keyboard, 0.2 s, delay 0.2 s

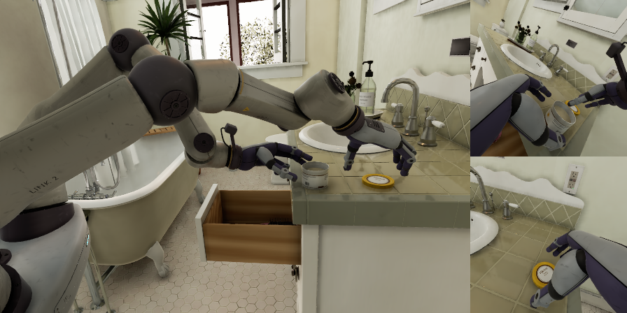R 307 254 615, 15 90 40, 98 -8 -18, 95, tips 16 -4 137, 28 108 139, 5 109 138, -17 109 134. L 139 266 646, 80 36 -47, -52 5 -85, 84, tips 17 -2 137, 27 -103 138, 5 -102 138, -11 -31 88. Camera 527, -2 33 94, 100 7 0

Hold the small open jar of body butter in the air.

R> d1 f8 w1 z2 middle 0 1 0 L> d9 f4 s5 x1
